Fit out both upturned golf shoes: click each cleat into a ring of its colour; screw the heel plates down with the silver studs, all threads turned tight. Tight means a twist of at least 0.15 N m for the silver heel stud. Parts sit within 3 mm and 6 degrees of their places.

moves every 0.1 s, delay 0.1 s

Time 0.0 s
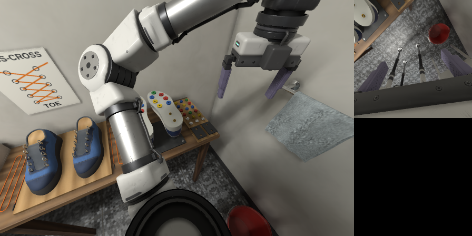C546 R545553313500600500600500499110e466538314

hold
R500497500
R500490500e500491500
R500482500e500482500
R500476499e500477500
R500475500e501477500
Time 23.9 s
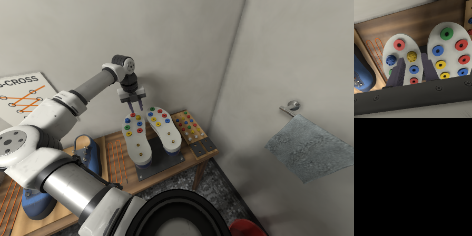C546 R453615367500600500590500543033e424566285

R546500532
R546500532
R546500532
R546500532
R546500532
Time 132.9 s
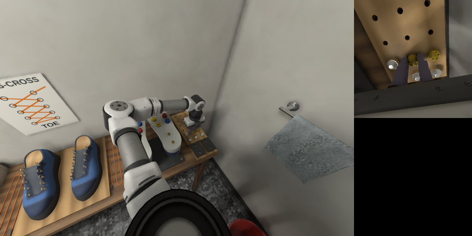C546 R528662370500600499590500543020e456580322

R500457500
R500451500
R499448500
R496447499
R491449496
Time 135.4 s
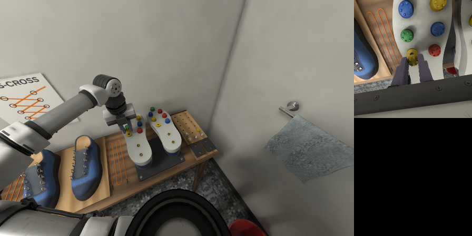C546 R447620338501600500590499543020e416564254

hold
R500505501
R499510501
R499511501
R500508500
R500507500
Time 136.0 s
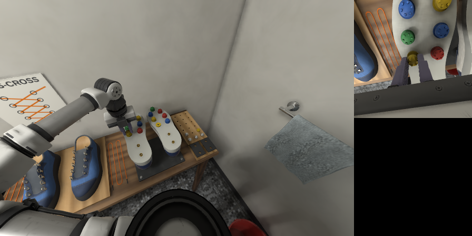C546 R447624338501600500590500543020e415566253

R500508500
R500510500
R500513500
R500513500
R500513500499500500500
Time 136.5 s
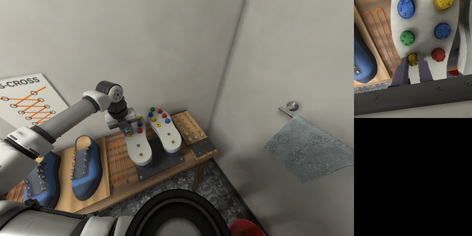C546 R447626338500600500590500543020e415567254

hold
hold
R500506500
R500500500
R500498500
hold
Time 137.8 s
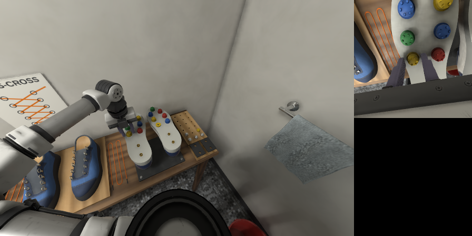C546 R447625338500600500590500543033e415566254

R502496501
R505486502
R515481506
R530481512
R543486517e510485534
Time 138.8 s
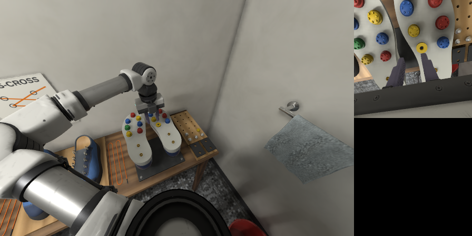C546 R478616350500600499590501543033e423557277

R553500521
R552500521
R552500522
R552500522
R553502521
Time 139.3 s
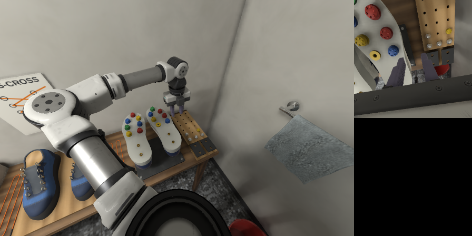C546 R506616362500600499590501543033e437556300

R552505521
R550512520
R546522518
R537534515
R525546511
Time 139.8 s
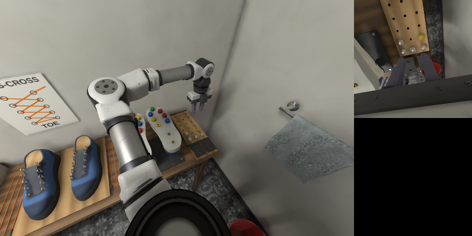C546 R532623372500600499590501543033e457559319

R514553506
R506556502
R501553500
R500547500
R500537500
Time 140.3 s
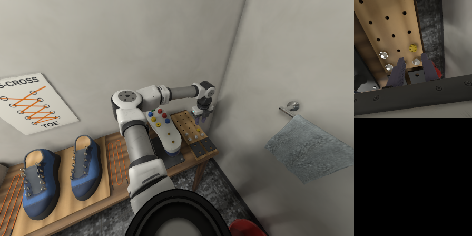C546 R537650374500600499590501543033e464572326

R500525500
R499514500
hold
R500501500
hold
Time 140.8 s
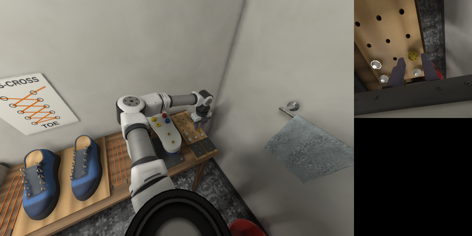C546 R537660374500600499590500543033e465579327

hold
R500506500
R499513500
R499513499
R500509499
R501504500
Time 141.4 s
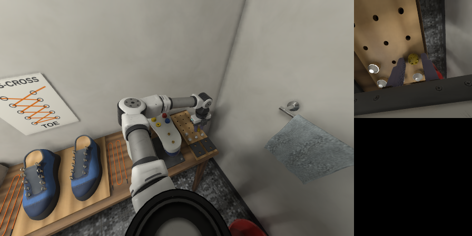C546 R537664374500600499590500543033e465581327

hold
R500500500
R500500500500500500467
hold
hold
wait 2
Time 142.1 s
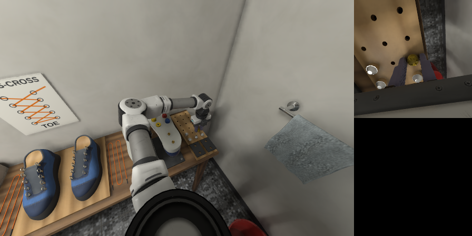C546 R537665374500600499590500543022e465581327

hold
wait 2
R500490500
R500479500
R500467500
R500459500
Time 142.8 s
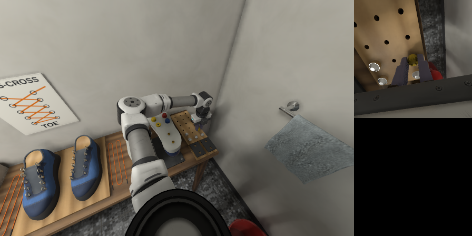C546 R537662374500600500590500543020e465579327

R500451501
R499449500
R497449499
R493450497
R483454494
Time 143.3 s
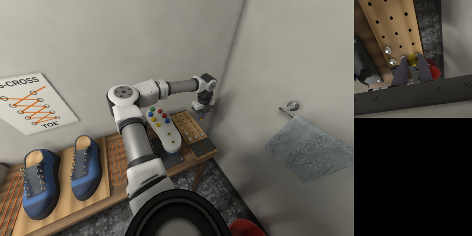C546 R537636374500600500590500543020e463566324

R474459490
R464470487
R457480484
R453490483
R452496482
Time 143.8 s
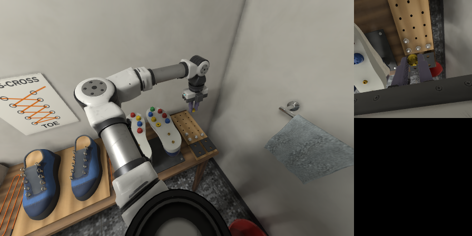C546 R522617369500600500590500543020e451557313

R451500481
R451501481
R451501482
R453502482e475499463
R458505484
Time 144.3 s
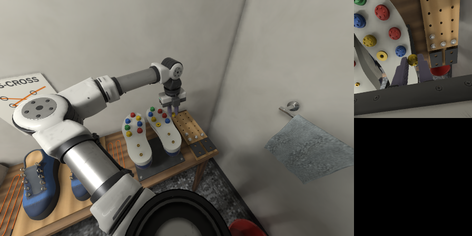C546 R496616359500600500590500543020e433557295

R464508486
R476510491
R488510496
R496507499
hold
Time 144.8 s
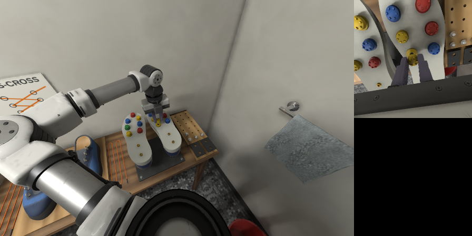C546 R480620353500600499590500543020e425559282

hold
hold
R500505500
R500510500
R500511500
R500508500
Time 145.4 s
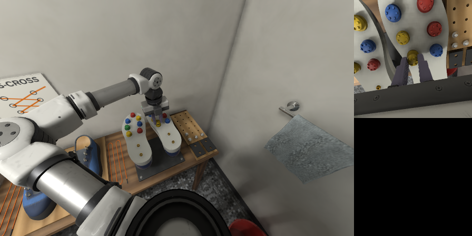C546 R480623353500600499590500543020e424560282

R500507500
R500508500
R500510500
R500513500
R500514500
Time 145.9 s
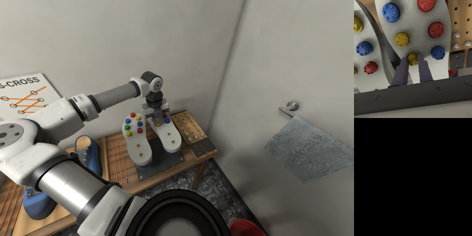C546 R480625353500600500590500543020e424562283

hold
hold
R500506500
R500500500
R500498500
hold
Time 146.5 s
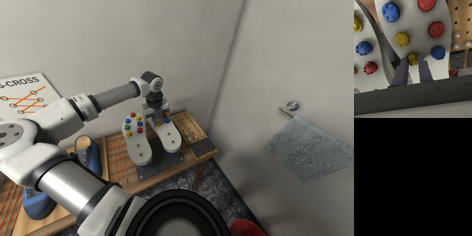C546 R480625353500600500590500543020e424561282

hold
R500498500500500500513
hold
hold
hold
hold
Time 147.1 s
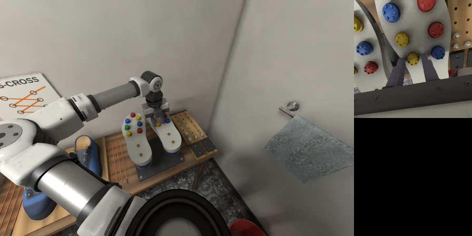C546 R480625353500600500590500543033e424561282

hold
R501496500
R504487499
R514482496
R528481493
R540485491500500500529
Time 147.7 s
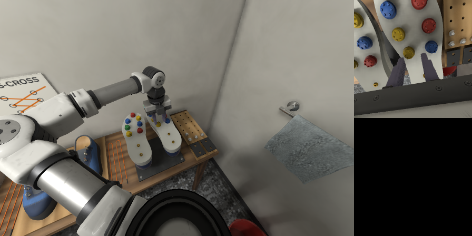C546 R484619352500600500590500543033e425559283

R546491489
R549496488
R550499488
R550502488
R549506488e520510532
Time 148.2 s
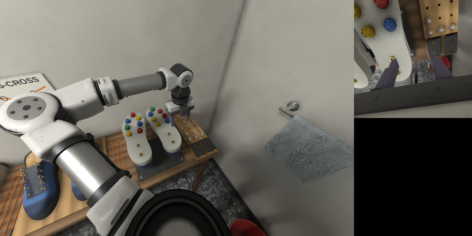C546 R509616346500600500590500543062e433553294

R546515488e520517533
R541525490
R533534492
R523542494
R513548497
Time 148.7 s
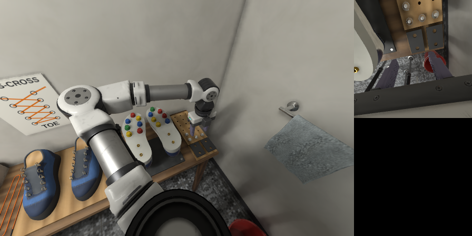C546 R530628340499600500590501543062e445559310

R505550499
R502548499
R500542499
R500533500
R499523500
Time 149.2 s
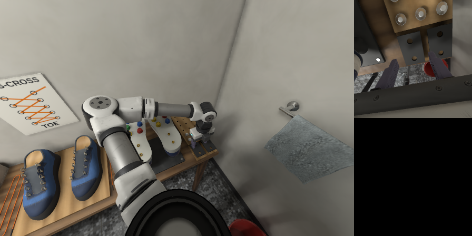C546 R532653339500600499590501543062e448571316

R500513500
hold
hold
hold
hold
R499507500
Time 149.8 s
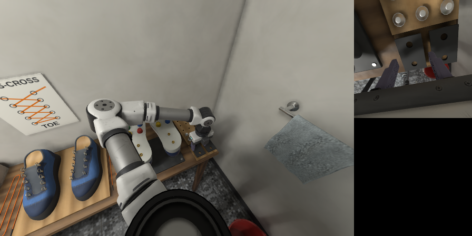C546 R532657339500600500590500543062e449574317

R498514500
R498515500
R499511500500499500500
R500507500
R500505500
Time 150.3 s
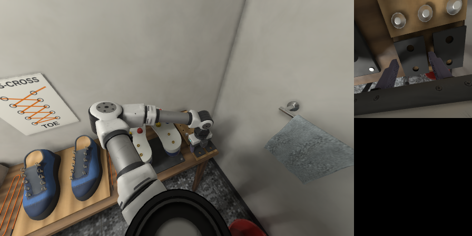C546 R532662339500600500590500543062e449577317

R500503500
hold
hold
R500500500500500500480
hold
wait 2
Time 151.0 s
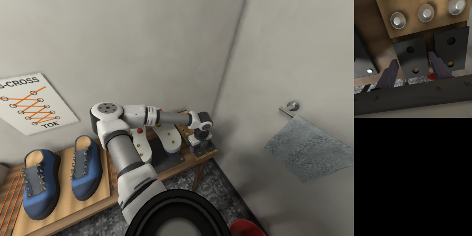C546 R532664340500600500590500544062e449578317

hold
hold
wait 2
R500490500
R500480500
R500468500
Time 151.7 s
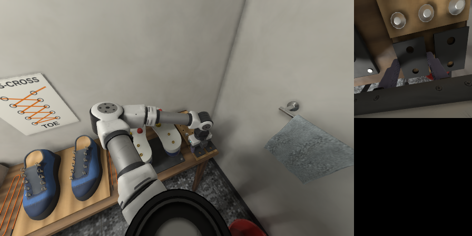C546 R532663340500600500590500544055e449577317

R500459500
R500452500
R500450500
R498450500
R494451499
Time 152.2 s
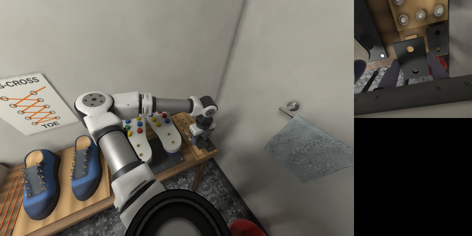C546 R532641340500600500590500544055e447565314

R485453498
R476458496
R465470493
R457482492
R452492491
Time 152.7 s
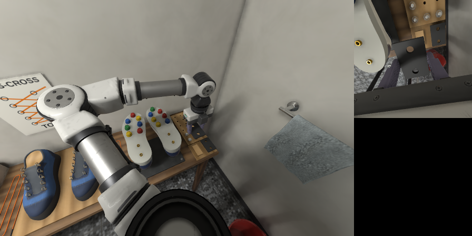C546 R522618338500600500590500544055e439555302

R452500490
R457507492
R465512493
R478514496
R490513498
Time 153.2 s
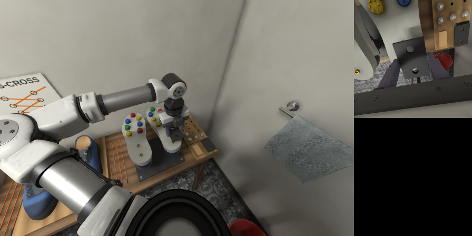C546 R499619333500600500590500544055e425559282

R498508500500501500500
hold
hold
hold
R500504500
R499508500
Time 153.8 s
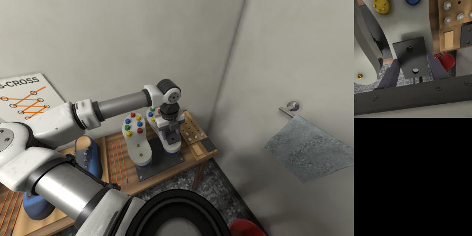C546 R496622333500600500590500543055e423561280

R499509500
R500508500
R500508499
R500507499
R500504500
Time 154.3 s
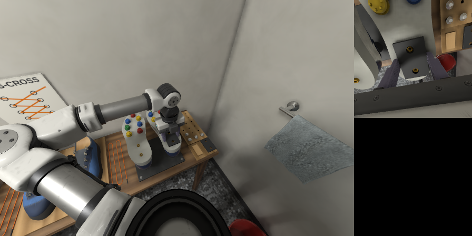C546 R496627333500600500590500543055e423563281

hold
hold
R500503500500500500510
R500503500500500500509
hold
hold
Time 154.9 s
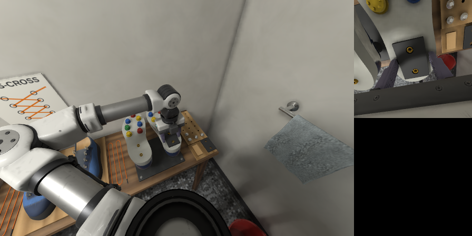C546 R496627333500600499590500543065e423564281

R501496501
R502487501
R511479503
R524476506
R537479510
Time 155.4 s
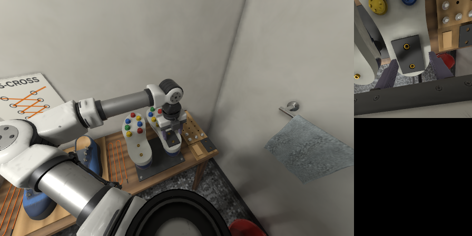C546 R499621334500600500590500543064e424561282

R545486513
R549493514
R550498514
R550501514
R550505514
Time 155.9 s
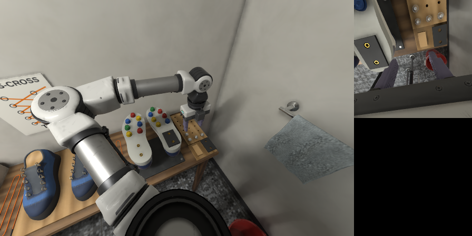C546 R524616340500600499590501543064e439555302

R548513513
R543524512
R534534510
R524543507
R514549504500499500500
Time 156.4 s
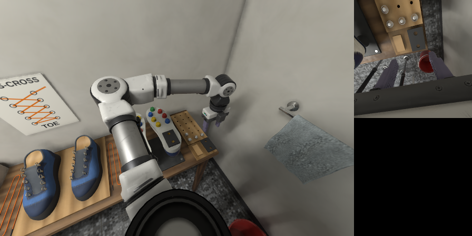C546 R546628347500600499590501543064e459559320

R506551502
R501548500
R499543500
R500534500
R500523500
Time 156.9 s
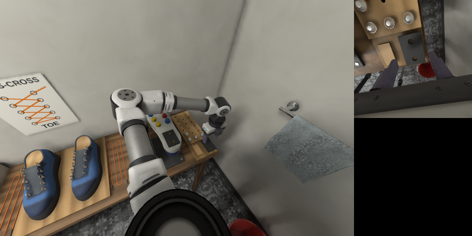C546 R548653347500600499590501544064e464571325

R500513499
hold
R500501500
hold
hold
R500507500
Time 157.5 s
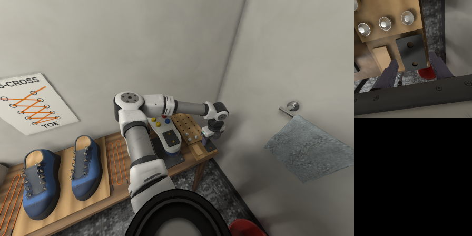C546 R548658347500600499590501544064e464575326

R499514500500501500500
R499515500
R499511500
R500507500
R500505500
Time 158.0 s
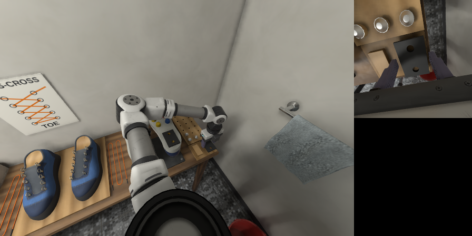C546 R548663347500600499590501543064e465577327

R500503500
hold
hold
R500500500500500500478
hold
hold
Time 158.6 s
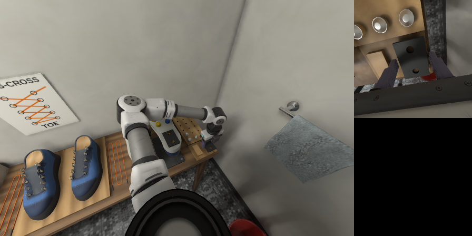C546 R548664347500600499590501543061e465578327

hold
hold
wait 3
R500490500
R500478500
R500465500
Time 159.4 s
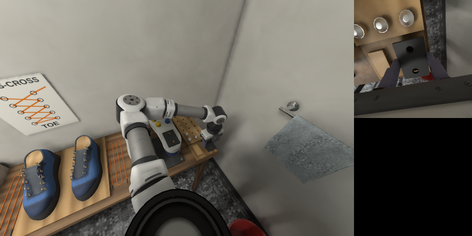C546 R548663347500600499590501543055e465577327

R500456500
R501449500
R500446499
R495446498
R488449496
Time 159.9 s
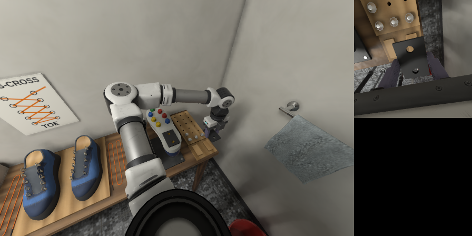C546 R548639347500600499590500543055e463565324

R477455492500500499500
R467462488
R458474485
R452486483
R450494482
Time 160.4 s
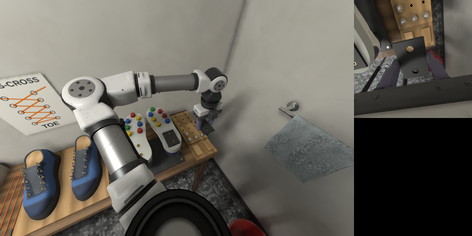C546 R532617341501600500590499543055e449555312

R449498482
R448500482
R448501482
R449501481
R449500481
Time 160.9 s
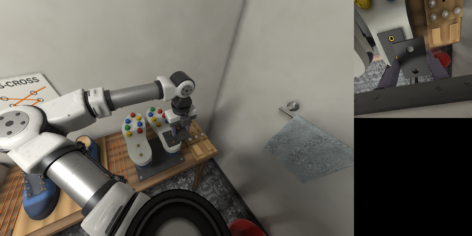C546 R504616332501600500590499543055e428557288

R448500482
R448500482
R449502481
R450504482
R455507484
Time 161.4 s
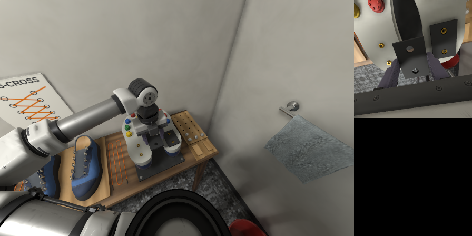C546 R477617322501600500590499543055e416564259

R463511487
R477513492
R489512497500500501500
R497508499
hold
